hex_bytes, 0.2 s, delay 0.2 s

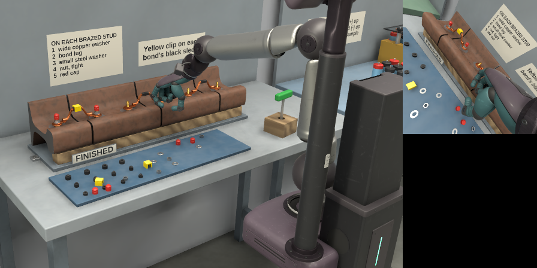R -75 605 1500, -1 100 1, -87 -1 50, 16, tips 17 25 106, 17 69 107, 6 43 74, -10 40 66, -22 39 59. Base. Camera 1539, 2 41 91, 100 -4 0

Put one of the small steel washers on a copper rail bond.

8657F99697FD7F278BD5A800800800800800800800800800800800800800800800800800800
